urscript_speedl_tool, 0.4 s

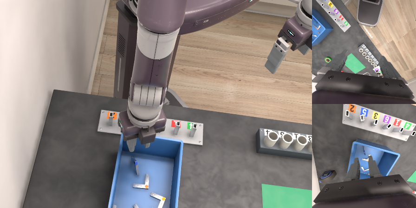R 65 916 478, 0 100 -1, 94 0 34, 27. L 387 733 622, 0 100 0, 81 0 59, 94. Camera 1050, 10 84 54, 99 -12 0

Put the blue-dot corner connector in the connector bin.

speedl(in_tool([0.000, -0.001, -0.125, 0.00, 0.00, 0.02]), a=5) # right
rq_move(0) # right
speedl(in_tool([0.000, 0.001, 0.000, 0.00, 0.00, 0.00]), a=5) # left
rq_move(0) # left
